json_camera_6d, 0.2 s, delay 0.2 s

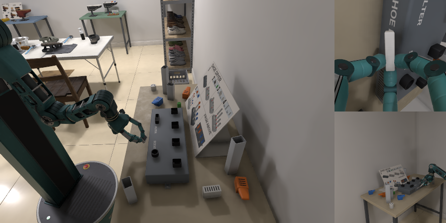R -125 119 842, 70 61 37, 63 -29 -72, 9, tips 0 -14 152, 12 7 152, -10 6 152. Base. Camera 689, -6 -78 -62
{"arm": {"position": [-0.125, 0.119, 0.842], "rotation": [0.324, -0.740, 0.589, 0.633, -0.293, -0.717], "gripper": 0.009, "thumb": [0.000, -0.014, 0.152], "index": [0.012, 0.007, 0.152], "middle": [-0.010, 0.006, 0.152]}, "base": [0.000, 0.000, 0.000]}

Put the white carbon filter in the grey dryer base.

{"arm": {"position": [-0.123, 0.097, 0.850], "rotation": [0.028, -0.603, 0.797, 0.663, -0.586, -0.466], "gripper": 0.000, "thumb": [0.000, -0.005, 0.148], "index": [0.000, -0.002, 0.144], "middle": [0.001, -0.001, 0.145]}, "base": [0.000, 0.000, 0.000]}
